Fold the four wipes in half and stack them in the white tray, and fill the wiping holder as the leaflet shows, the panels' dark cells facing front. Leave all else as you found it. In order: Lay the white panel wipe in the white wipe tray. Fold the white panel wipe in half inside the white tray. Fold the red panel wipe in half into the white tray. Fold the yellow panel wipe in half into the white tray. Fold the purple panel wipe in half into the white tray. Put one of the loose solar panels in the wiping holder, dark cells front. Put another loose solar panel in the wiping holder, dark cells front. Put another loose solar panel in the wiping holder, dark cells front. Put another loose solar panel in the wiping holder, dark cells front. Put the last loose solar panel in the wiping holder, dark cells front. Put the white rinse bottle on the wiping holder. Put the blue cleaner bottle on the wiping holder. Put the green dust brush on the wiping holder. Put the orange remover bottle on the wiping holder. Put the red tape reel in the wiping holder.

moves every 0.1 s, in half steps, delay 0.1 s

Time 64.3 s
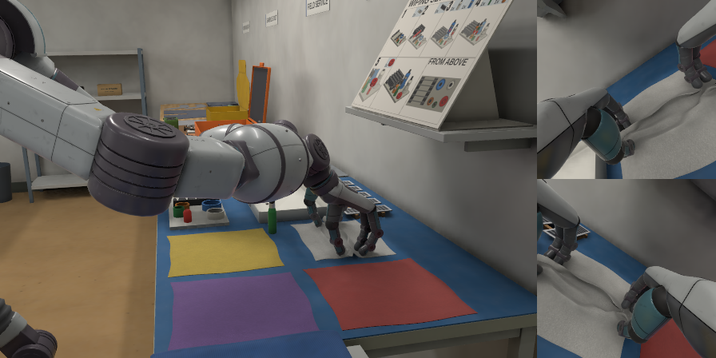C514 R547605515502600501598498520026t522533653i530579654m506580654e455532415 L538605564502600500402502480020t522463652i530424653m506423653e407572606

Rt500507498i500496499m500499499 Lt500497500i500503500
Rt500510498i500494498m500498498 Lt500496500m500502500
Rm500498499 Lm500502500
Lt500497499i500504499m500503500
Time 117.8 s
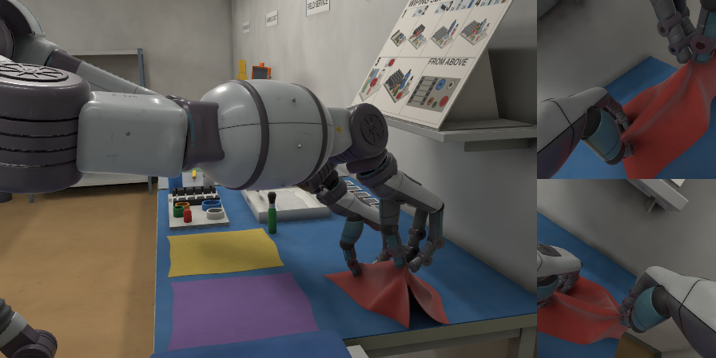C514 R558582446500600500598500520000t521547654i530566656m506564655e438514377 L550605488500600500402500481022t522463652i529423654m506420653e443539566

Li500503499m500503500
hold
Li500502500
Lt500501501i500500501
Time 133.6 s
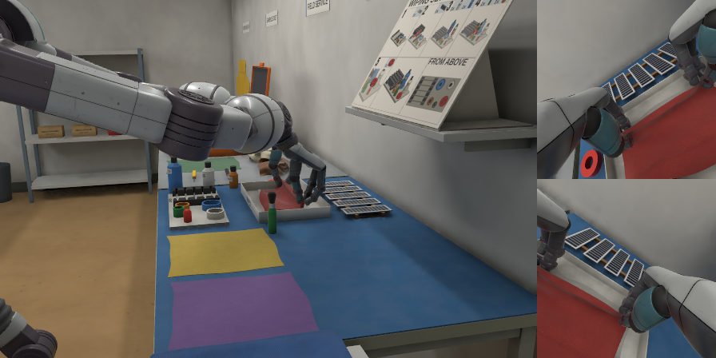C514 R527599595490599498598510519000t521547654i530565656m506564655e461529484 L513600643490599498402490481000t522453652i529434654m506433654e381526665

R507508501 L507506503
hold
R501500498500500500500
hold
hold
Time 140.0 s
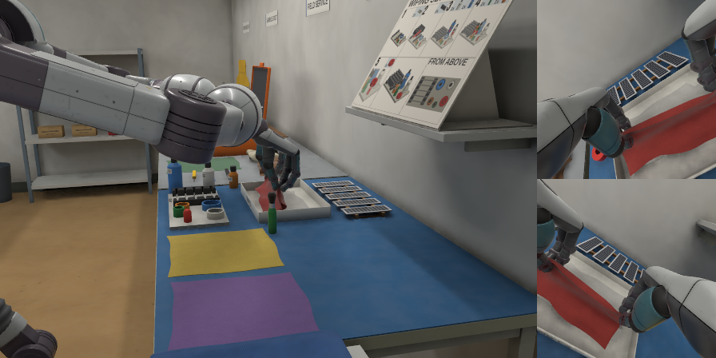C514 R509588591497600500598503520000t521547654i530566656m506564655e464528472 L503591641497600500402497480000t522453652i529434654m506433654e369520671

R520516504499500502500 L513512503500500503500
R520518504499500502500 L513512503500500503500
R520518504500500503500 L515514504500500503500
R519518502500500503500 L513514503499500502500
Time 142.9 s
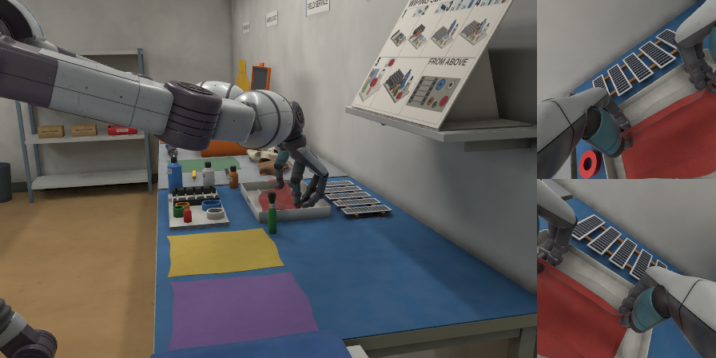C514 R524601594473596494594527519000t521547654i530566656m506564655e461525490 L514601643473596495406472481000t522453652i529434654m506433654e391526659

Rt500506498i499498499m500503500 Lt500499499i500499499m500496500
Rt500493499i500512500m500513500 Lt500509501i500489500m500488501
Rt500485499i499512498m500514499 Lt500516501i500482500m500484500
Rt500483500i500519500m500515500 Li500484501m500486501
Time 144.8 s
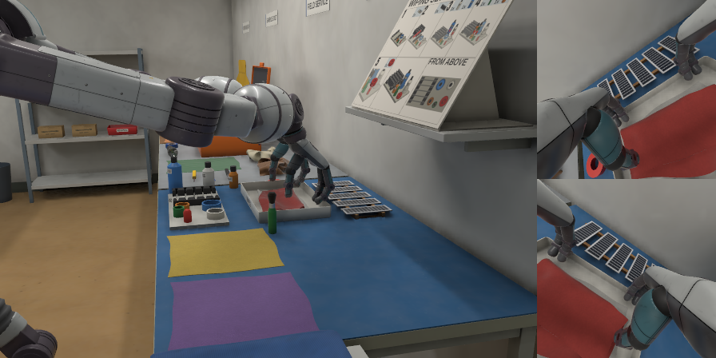C514 R525595594477597495595524519072t521513653i530604655m506606654e463523486 L514595644476597495405476481071t521487654i530396655m505396655e389522662

R477456497502500488500 L478456495503500487500
R471450495503500487500 L469452493503500484500
R465450495504500485500 L465452492503500484500
R467450494503500484500 L468450492501500486500
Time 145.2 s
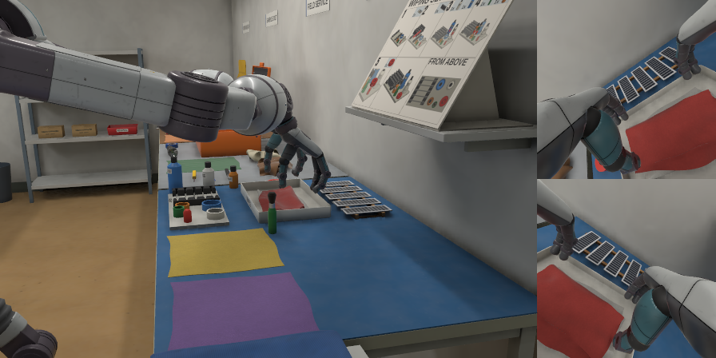C514 R520585593486599497597515519075t521510653i530606655m506606654e466519478 L510585643486599498403486481075t521489654i530394655m505394655e378519668

R465452495501500486500e511478470 L469450493501500486500
R468454495503500487500e510478475 L469454493503500487500
R474462497502500488500e507482482 L474462494502500488500
R483472496501500493500 L481472495502500491500
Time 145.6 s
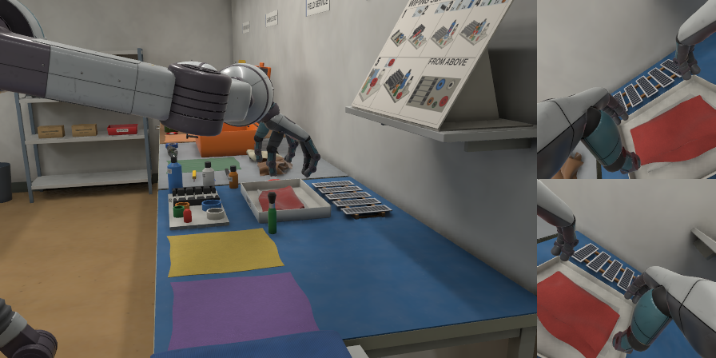C514 R514575592498600500598502519075t521510653i530606655m506606654e468515472 L504575642497600500402497480075t521490654i530394655m505394655e368514673

R490486500 L491486498
R499496502500500500500 L499496502498500499500
R502502501
hold
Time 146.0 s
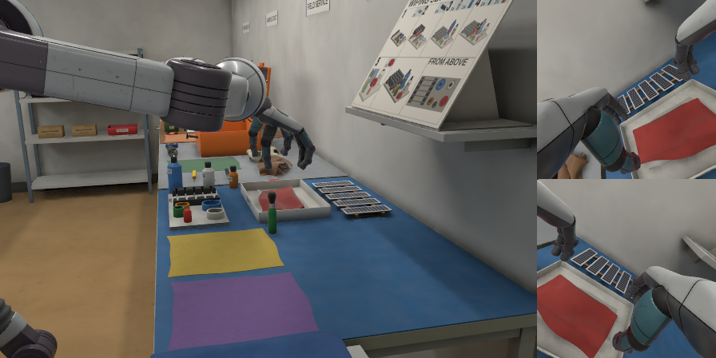C514 R512572592500600500598500519075t521510653i530606655m506606654e468514471 L502572641500600500402500480075t521490654i530394655m505394655e366513673

R500500497t500501500i500499500m500498500 L498498496t500499500m500502500
R493494484t500503500i500500499m500499500 L493494484t500497500m500501500
R485490467t500507500i500497500m500498500 L487490469t500493500i500503500m500502500
R477484448t500501500i500499500m500499500 L477484448t500500499i500502500m500501500
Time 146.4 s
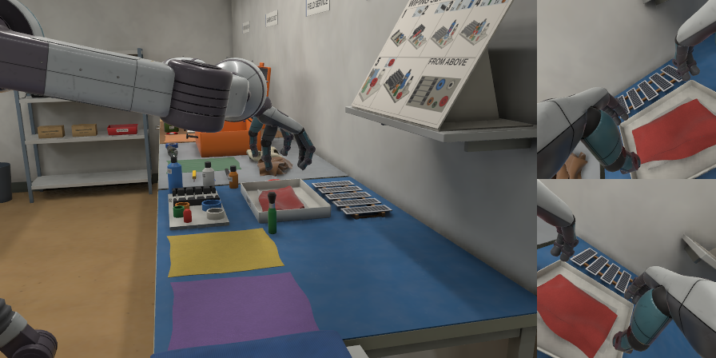C514 R512572591500600500598500519073t521511653i530605655m506605654e468514470 L501572640500600500402500480074t521488653i530394655m505395655e366513673

R470480435t500498500e507490434 L470478432t500502500e497490503
R467476427e505486427 L465476425
R467476427e502488427 L467476427
R468482425e499492425 L466484424
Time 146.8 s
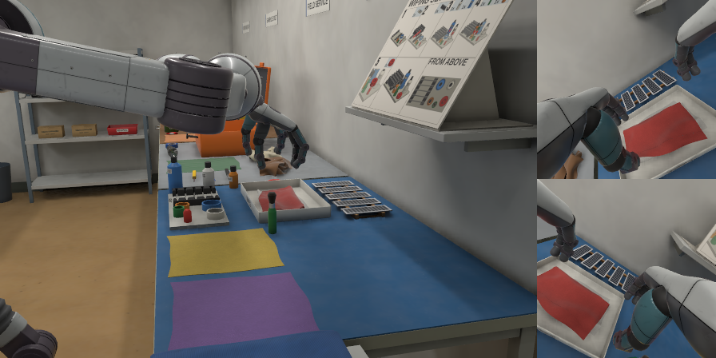C514 R505567576501600501598499519071t521512653i530604655m506604654e469513453 L495567625501600500402501480072t521488653i530396655m505396655e365512674

R468490422e496496422 L468492422
R467496417e491498418 L469496418
R467502414e488500416 L467502414
R468504412e484502415 L466504411
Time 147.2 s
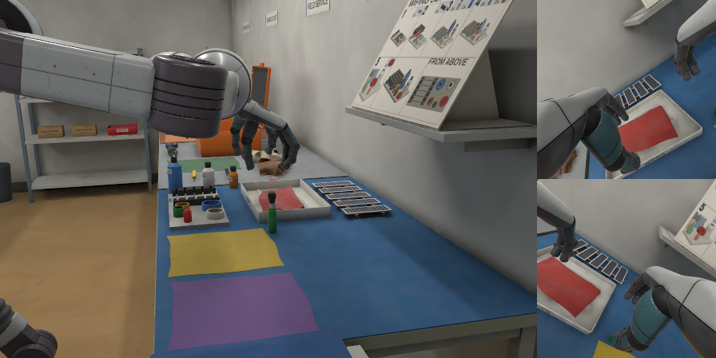C514 R498565559501600501598499519072t521512653i530604655m506604654e467512435 L488565609501600500402501480072t521488653i530396655m505396655e368514673

R468506412e481500415 L467506414
R468504412 L468502415
R468506412 L468506415
R468504412 L468504412
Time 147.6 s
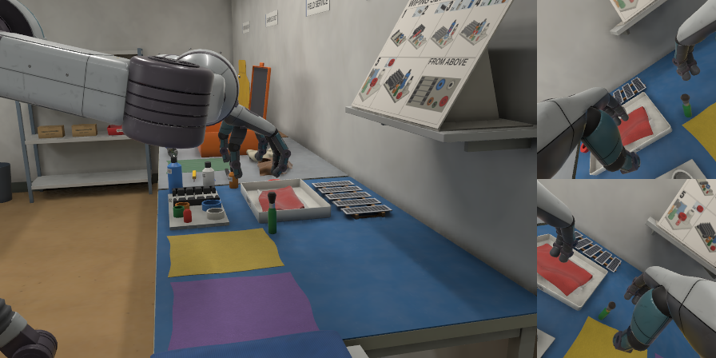C514 R491566541501600501598499519072t521512653i530604655m506604654e462513417 L481566590501600500402501480072t521488653i530396655m505396655e375519669

R468504412e467492417 L468504412
R467504414e463488416 L467504414
R468506415e459492418 L468506415
R472520426e458500428 L472518426
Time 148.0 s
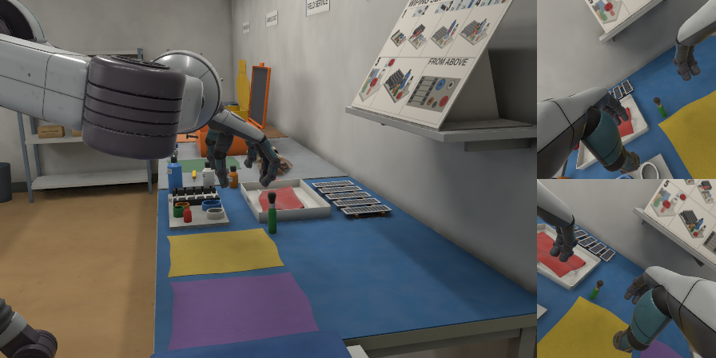C514 R485566524501600501598499519072t521512653i530604655m506604654e457512403 L475567574501600499402501480072t521488653i530396655m505396655e382524665

R478536438e463510441 L478536438
R487552456e467518458 L488554454502500501500
R492568468e472526467 L492568465
R494574472e473528476 L494572472
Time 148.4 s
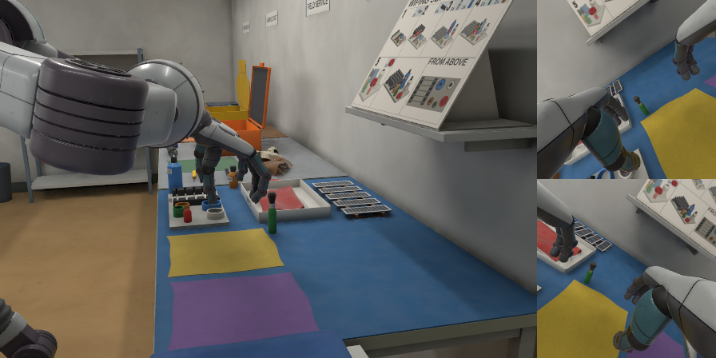C514 R480575510500600500598500519072t521512653i530604655m506604654e447515388 L470575560501600500402501480072t521488653i530396655m505396655e390533657

R493574471e473530476 L493574471
R493572471500500497500e473528476 L494572472500500497500
R494572472e474528479 L494570472
R496558476e478522482 L493558477
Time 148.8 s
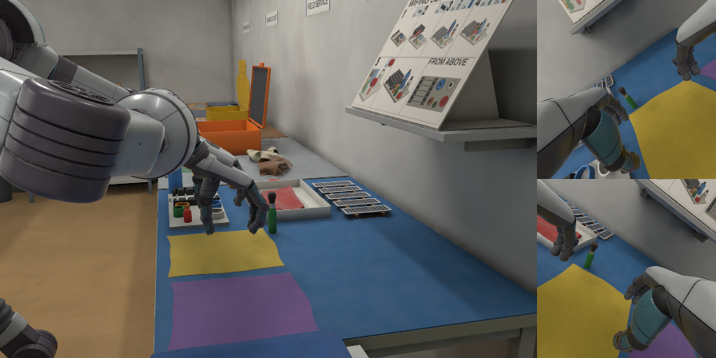C514 R479589505501600500598499520072t521512653i530604655m506604654e443520385 L469589554501600500402501480072t521488653i530396655m505396655e390540653

R497540485e484514487 L497542482
R496522492e492508494 L498524490
hold
hold
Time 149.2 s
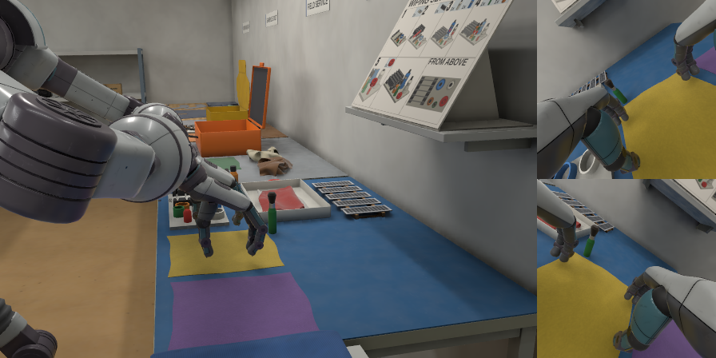C514 R478598501501600500598499520072t521512653i530604655m506604654e439523382 L468599550501600500402501480072t521488653i530396655m505396655e390545650

hold
R503506500 L503504500
R503512500 L506512499
R504518498 L508518499
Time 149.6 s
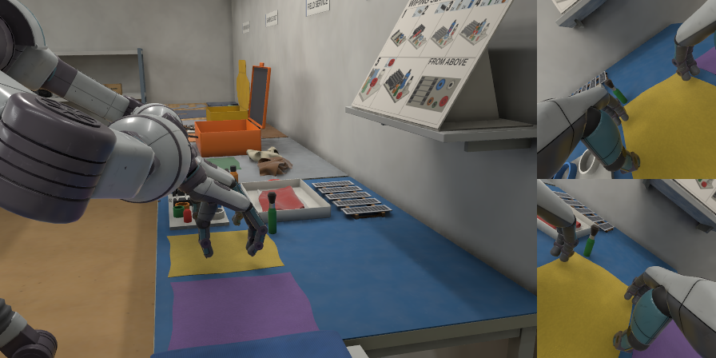C514 R478599501501600500598499520072t521512653i530604655m506604654e439524382 L468599550501600500402501480072t521488653i530396655m505396655e390546650

R507522498 L511522499
R507522498 L510522498e504502495
R504518498 L507518498
R503512500 L503512500
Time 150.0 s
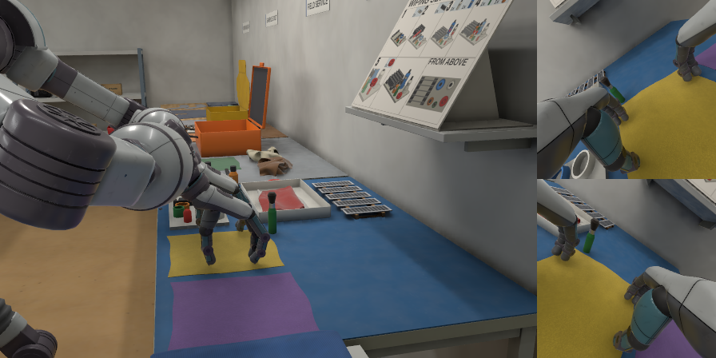C514 R479603501501600500598499520072t521512653i530604655m506604654e439526383 L470603550501600500402501480072t521488653i530396655m505396655e391546649

R500510500 L500510500
R500506500 L500506500
R500504500 L500506500
hold
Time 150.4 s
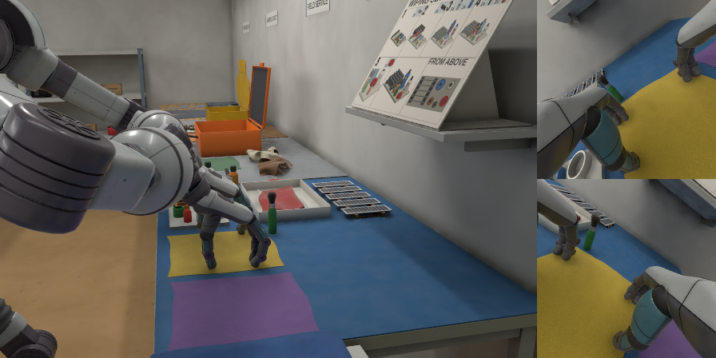C514 R480605501501600500598499520072t521512653i530604655m506604654e438526383 L471605550502600500402502480072t521488653i530396655m505396655e391547648

Lm501499500
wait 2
Rt500503500i500497500m500497500 Lt500497500i500502500m500504500
Rt500507500i500493500m500493500 Lt500494500i500506500m500507500
Rt500510500i500490500m500490500 Lt500490500i500509500m500511500
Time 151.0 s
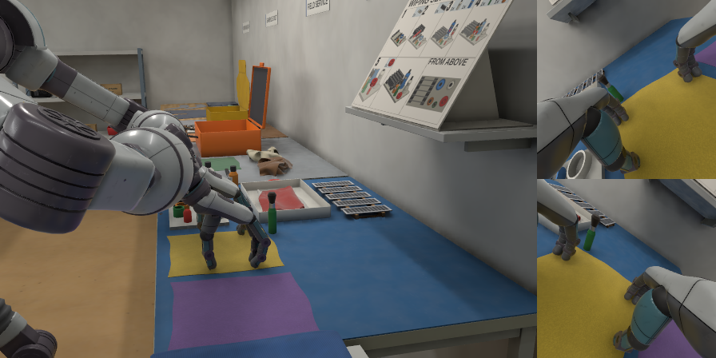C514 R480605501501600500598499520070t521512653i530603655m506602654e439526383 L471605550501600500402501480071t521488653i530397655m506397654e391547648

Rt500512500i500489500m500489500 Lt500489500i500511500m500512500
Rt500511500i500489500m500489500 Lt500501500i500511500m500512500
Rt500510500i500488500m500490500 Li500511500m500512500
Rt501511500m500495500 Li500507500m500512500
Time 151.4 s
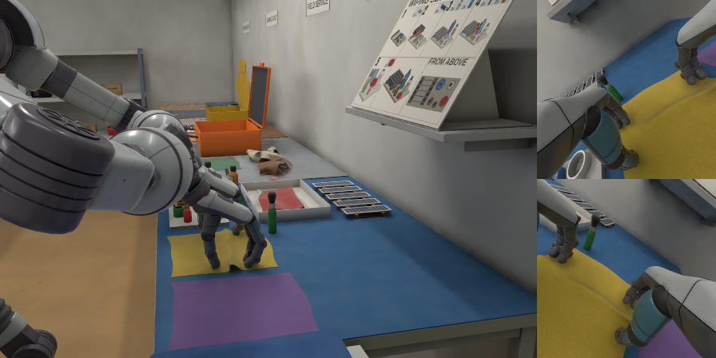C514 R479605501501600500598499520044t521523654i530588655m506587654e438526383 L471605550501600500402502480054t521485654i530412655m506410655e391547648

Rt500512500i500494500m500495500 Li500507500m500502500
R501504498t501503499i500497499m500499500 L497506500t500495499i500503499m500501499
R501504498501500498500t501507498i500494498m500496499 Lt501490499i500505498m500503498
Rt501511497i500492498m500495499 Lt501488499i500506498m500505499
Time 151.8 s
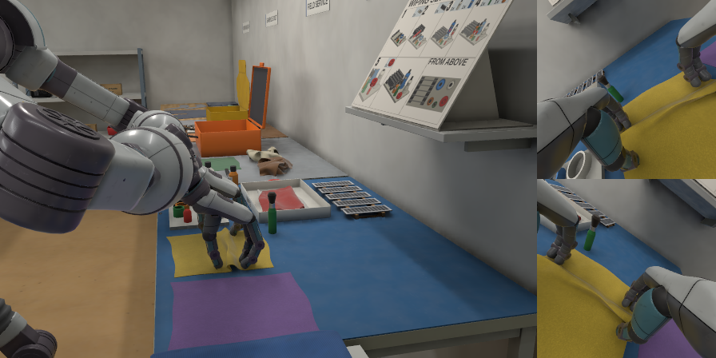C514 R479605501501600500598499520034t521527653i530581654m506583654e438526382 L471605550502600500402502480048t521484653i530419654m506413654e390547648

R503504500
Rt500506499 Lt501490500i500503500m500503500
Lt501491500i500503500m500503500
Rt500502500i500499500m500499500 Lt500491499i500503500
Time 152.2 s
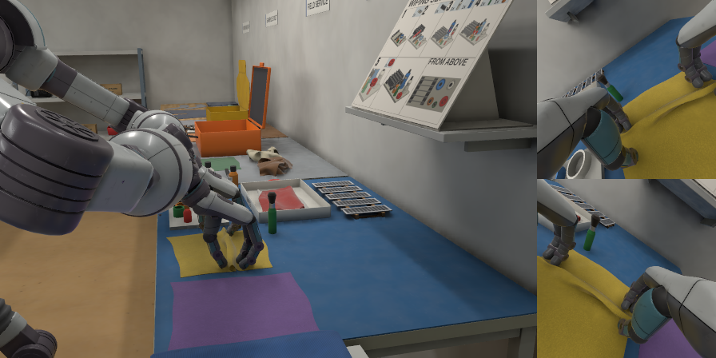C514 R479605501502600500598498520020t522536652i530575653m506579653e438527382 L470605550501600500402501480038t521479653i530424653m506419654e391547648

Rt500503500m500498500 Lt500490499i500504500m500503500
Ri500498500 Lt500491499m500503500
Rt500503500m500498500 Lt501492499i500503500m500503500
Rt500502500i500499501 Lt501492499i500503500m500503500
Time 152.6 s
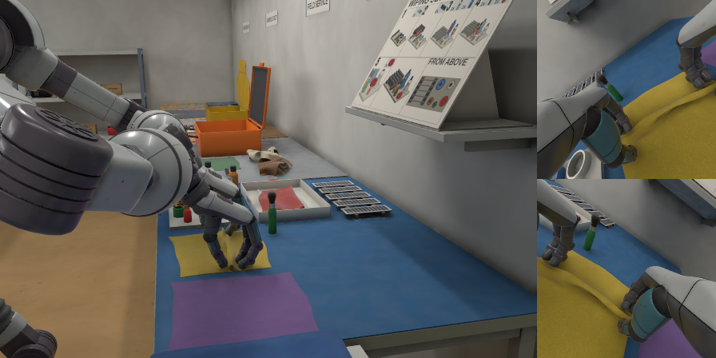C514 R479605501501600501598498520018t522537652i530574653m506577654e438527382 L470605550501600500402501480029t521474653i530427653m506422654e391547648

Rt500501500 Li500503500m500503500
R503502500t499500500 Lt500493500i500503500m500503500
Li500503500m500503500
Rt499499500i500501500
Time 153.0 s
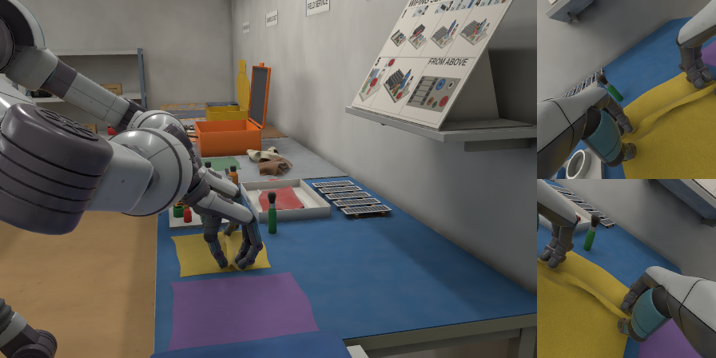C514 R479605501501600501598498520017t522537652i530573654m506576654e438526382 L470605550501600500402501480021t522470653i530431654m506426654e390547648

Rm500499501 Li500502500m500503500
Rt499499501 Lt500496499
Rt499498501i500501501
Lt500497500
Rt499499500i500499500m500499500
Rt499500500
Li500500501
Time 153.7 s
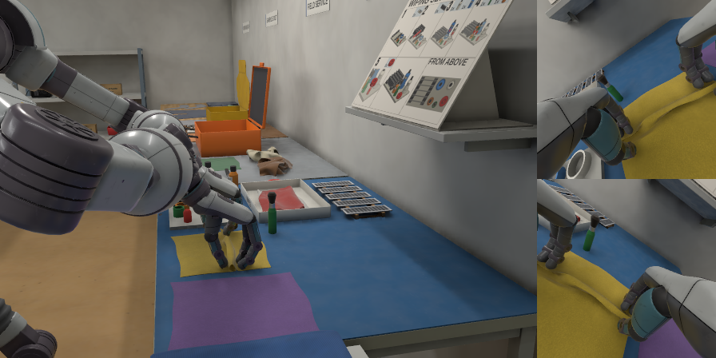C514 R480605501502600501598498520017t522537653i530573654m506575655e438526382 L470605550501600500402501480018t522469653i530433654m506429654e391547648

R500502500499500502500 Lm500501501
R502502501498500509500 L502504501499500507500
R504500501497500513500 L503502503497500513500i500501500
R503500500498500512500 L502502501498500512500t500498500m500502500
Rt500501501i500505501m500504500 Lt500498500i500502500
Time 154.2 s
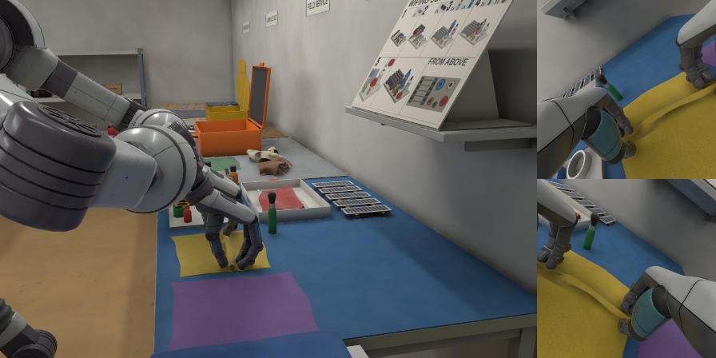C514 R480605501496600499598505520017t521537653i530573654m506575655e440525383 L471605550495600499402495480015t522467653i530434655m506430655e392546648

Rt500498501i500509501m500507500
Rt500498500i500510501m500508500 Lm500502500
Ri500509500m500506500 Lt499498500i500503500
Ri500507500m500502500 L502504501i500503499
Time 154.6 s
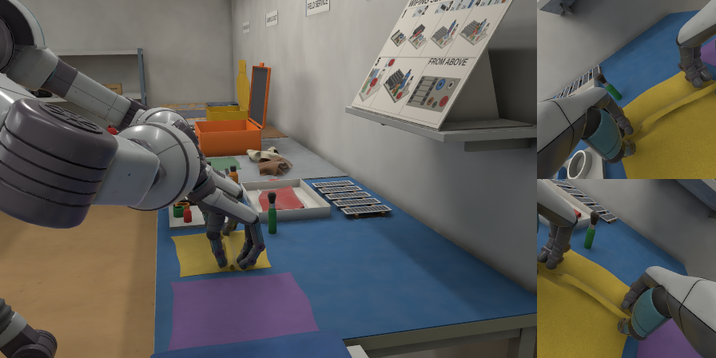C514 R479605501494600499598506520024t521536654i530579654m506581654e439525383 L470605550494600499402494480013t522465653i530434655m506431655e392546648

R502502501m500499501 Li500503499m500502499
Ri500504501 Lt500498500i500503499m500502499
Rm500499500
Ri500502501m500499500
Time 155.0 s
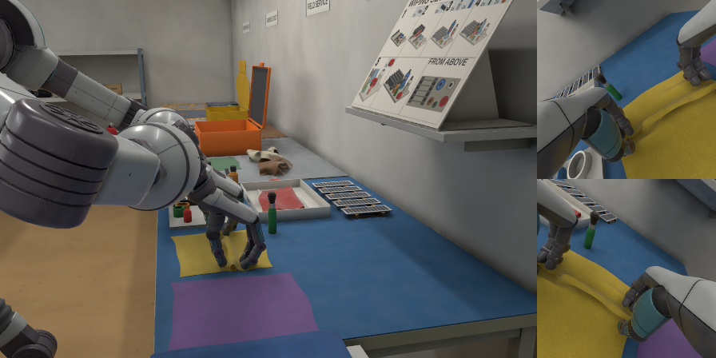C514 R480605501494600499598506520027t521535653i530584654m506582655e440525383 L471605550494600499402494480008t521463653i530436655m506434654e392546648

Ri500501501 L496504499m500501500
R496504499i500500501 L493504499
R494504498i500500501e503496500 L493504499t500499500i500503499m500501500
R494504498i500499501 L493504499m500501500
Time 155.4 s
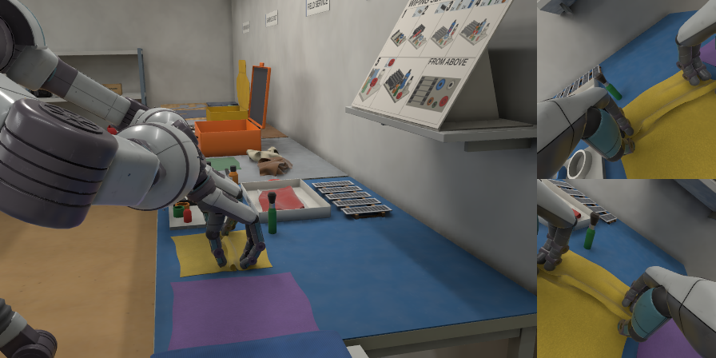C514 R479604501495600500598505519027t521535653i530584655m506581655e440525383 L470605550494600499402494480007t521462653i530436655m506435654e392547648

R493506499i500497500 L493504499
R491506498 L493504499m500501500
R491506498i500495499 L491504498
R491506498 L491504498
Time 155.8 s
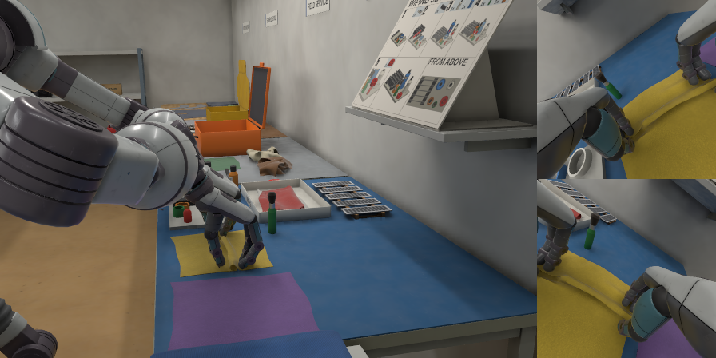C514 R479604500495600500598505519028t521535653i530586656m506581655e440524383 L469605550495600499402494480006t521461653i530436655m506435654e392547648

R490506497i500493498 L490504500t500499500m500501500
R490506497i500493498 L490504500
R491506498i500493498 L490504500i500504499
R493504499 L491504498
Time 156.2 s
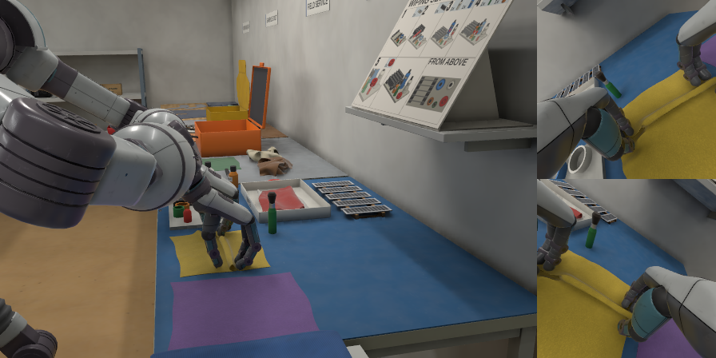C514 R477605500495600500598505520025t521535653i530580654m506581655e439525382 L468605549495600499402494480005t521461653i530436655m506436655e391547648

Ri500501500 Lm500501500
R496504499499500502500i500503501 L496502499t500499500
Rm500498499
Lm500502500
Ri500501500m500497499
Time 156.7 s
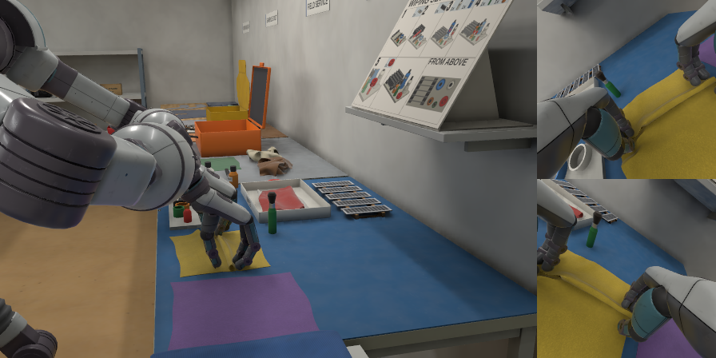C514 R477605500495600499598505520025t521535653i530580654m506582654e439525382 L467605549494600499402494480003t522460653i530439654m506436655e391547648

Lt500499500
Lm500502499
R500504500500500500500 L497502500500500500500
R500504500500500497500 L497500500
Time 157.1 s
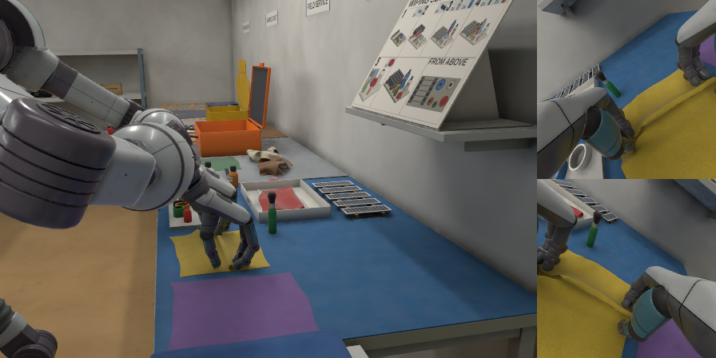C514 R476605500495600499598505520025t521535653i530580654m506580654e439525382 L467605549494600499402494480002t522460653i530439654m506437655e391547648

R498504499502500494500m500500501 L497496500501500496500t500499500
R500502500502500491500m500501501 L496490499e499492504
R500502500501500493500i500502501 L496488499501500496500
R500502500501500493500 L496488499501500496500t500499500
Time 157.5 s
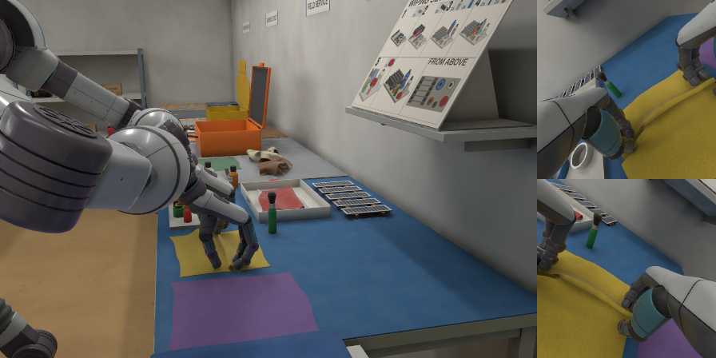C514 R477605500500600500598500520025t521535653i530581655m506580655e438526382 L466603549497600500402497480000t522459653i530440654m506438654e390546649

Ri499500500m500501500 L491492498501500496500t500495500i500497501m500495500
Ri500500499 L491490498501500496500t500497500i500489501m500492500
Ri500500499 L493488497t500502500i500485501m500488501
L491490498500500497500t500507500i500487500m500488500
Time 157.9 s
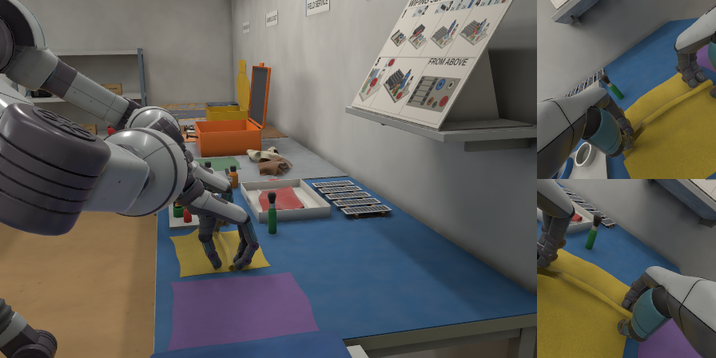C514 R477605500502600500598498520025t521535653i530581654m506581655e437526381 L465601549500600500402500480003t522456653i530434655m506432654e390546649

Ri500500501 L493492499t500508500i500491500m500491500
L494494501501500498500i500493500m500494500
L498496499
hold
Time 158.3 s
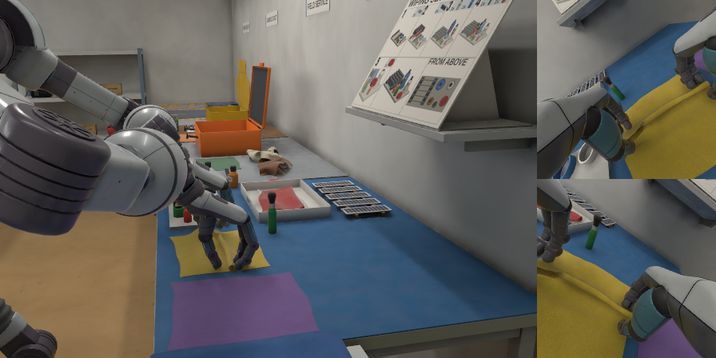C514 R477605500502600500598498520025t521535653i530581655m506581655e438526381 L463599548502600500402502480024t522464653i530420655m506420655e389546650

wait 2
Rt500503500i500496500m500497500 Lt500502500i500499500m500498500
Rt500505500i500494500m500495500 Lt500505500i500495500m500495500
Ri500493500m500495500 Lt500509500i500492500m500492500
Rt500505500i500492499m500495500 Lt500508500i500492500m500492500
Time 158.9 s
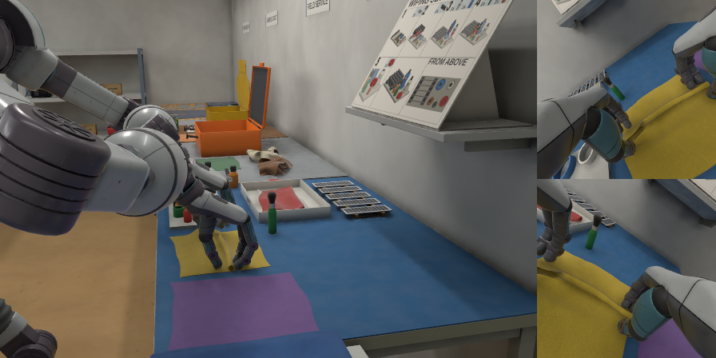C514 R477605500502600500598498520019t521538653i530578655m506577655e438526381 L463599548501600500402502480032t522468653i530416655m506416655e389546650

Rt500504500i500492499m500495500
Rt500504500i500493499m500495500
Rt500505500i500494500m500494500 Lt500501500
Rt500506500i500494500m500494500
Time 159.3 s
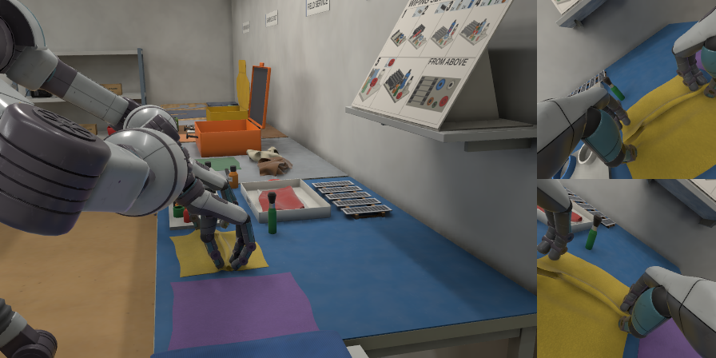C514 R477605500502600500598498520010t521541654i530571655m506572655e437526381 L463599548501600500402502480044t521474653i530410655m506410655e389546650

Rt500506499i500493499m500494499
Rt500508499i500492498m500493499
Rt500506499i500498499m500494499
Rt500503499i500498499m500499499
